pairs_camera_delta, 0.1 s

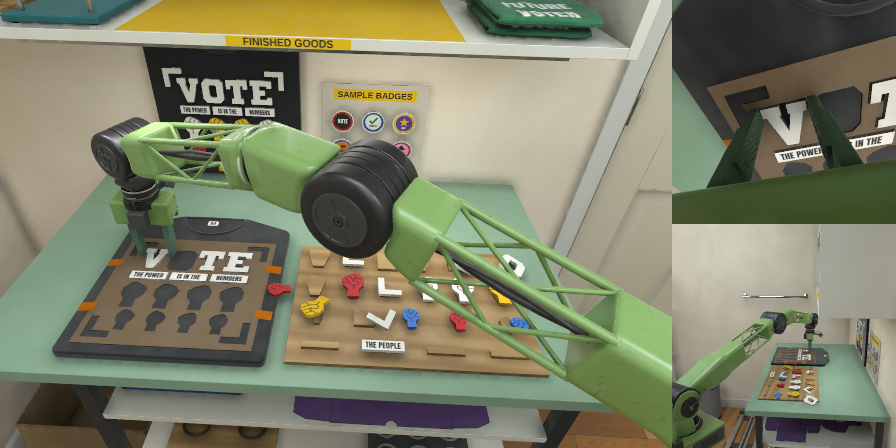R -373 58 945, -2 80 61, 100 4 -2, 53. Base. Camera 648, 2 -80 -61

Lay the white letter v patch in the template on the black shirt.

position x=+0 y=-5 z=-4 rotation rx=+0.0 ry=+0.0 rz=+0.1 grip=+1 | base forward=+0 left=+0 turn_left=+0.0
